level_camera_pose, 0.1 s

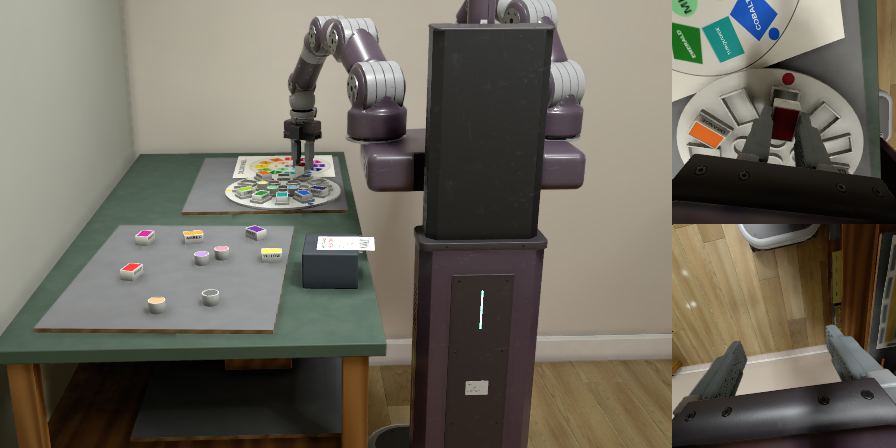R 295 560 2069, 0 100 0, -100 0 -4, 94. L -93 571 2204, 0 100 -1, 89 0 -46, 28. Base. Camera 637, 0 32 95, 100 0 0
R574640767500600500400500496094 L477643801500600499589500454028 B500500500

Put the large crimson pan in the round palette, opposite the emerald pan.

L477645802500600500589500454023
